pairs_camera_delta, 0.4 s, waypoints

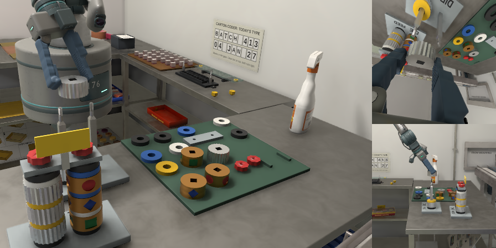R -218 -102 734, 43 90 3, 68 -35 65, 59. Camera 477, 7 -91 -41

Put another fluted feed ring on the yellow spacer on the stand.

position x=-28 y=+16 z=-9 rotation rx=-0.8 ry=+1.1 rz=+0.7 grip=-14
